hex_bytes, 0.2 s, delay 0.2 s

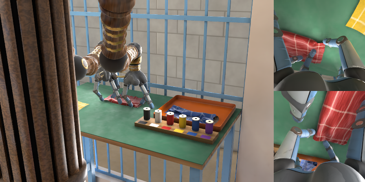R -16 615 1568, 3 100 -5, 85 0 53, 46, tips 0 -33 179, 143 0 161, 0 33 179, -146 0 157. L -179 615 1660, 0 100 -1, -84 0 -54, 42, tips 0 31 179, 146 0 158, 0 -31 179, -146 0 157. Base. Camera 618, -1 33 94, 100 2 0

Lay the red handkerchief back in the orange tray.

800801808800800800CD580081A7F37F080080F8007DF7F38008008008057FE80B800800800D248007E77F37F18028078008297F481080080C800800800
